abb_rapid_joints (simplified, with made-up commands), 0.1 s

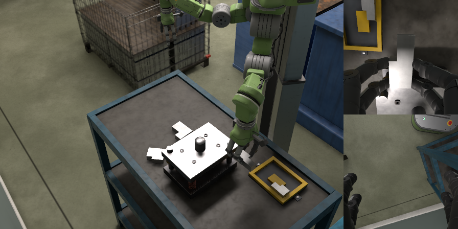R joints 16 -28 94 52 105 164 -10, 443 -298 1052, 0 -1 -100, -17 99 -1, 126, tips 18 -74 147, 18 74 147, -18 74 147, -18 -74 147. L joints 68 21 87 7 115 154 -101, 270 666 1149, 0 0 -100, 85 53 0, 28, tips 18 22 146, 18 -22 146, -18 -22 146, -18 22 146. Torso joints 788. Base. Camera 543 1491 2152, -4 -73 -69, -99 10 -5
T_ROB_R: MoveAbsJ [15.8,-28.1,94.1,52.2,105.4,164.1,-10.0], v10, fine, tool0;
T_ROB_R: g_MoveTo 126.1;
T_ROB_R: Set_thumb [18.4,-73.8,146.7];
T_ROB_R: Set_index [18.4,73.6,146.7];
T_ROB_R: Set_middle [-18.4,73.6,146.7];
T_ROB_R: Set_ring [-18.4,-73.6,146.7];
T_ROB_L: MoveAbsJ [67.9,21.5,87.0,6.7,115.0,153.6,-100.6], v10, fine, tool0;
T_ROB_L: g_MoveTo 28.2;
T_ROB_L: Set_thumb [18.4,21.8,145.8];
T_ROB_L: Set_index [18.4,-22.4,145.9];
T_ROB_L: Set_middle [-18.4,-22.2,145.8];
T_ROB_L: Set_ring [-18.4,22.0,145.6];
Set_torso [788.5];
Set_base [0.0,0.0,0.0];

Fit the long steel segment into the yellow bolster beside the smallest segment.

T_ROB_R: MoveAbsJ [15.9,-28.0,93.9,52.3,105.4,164.1,-9.9], v10, fine, tool0;
T_ROB_L: MoveAbsJ [71.3,9.5,91.3,13.0,117.8,149.7,-101.4], v500, fine, tool0;
T_ROB_L: g_MoveTo 13.4;
T_ROB_L: Set_thumb [18.4,-11.3,128.7];
T_ROB_L: Set_index [18.4,22.9,118.5];
T_ROB_L: Set_middle [-18.4,23.0,118.6];
T_ROB_L: Set_ring [-18.4,-22.2,118.9];
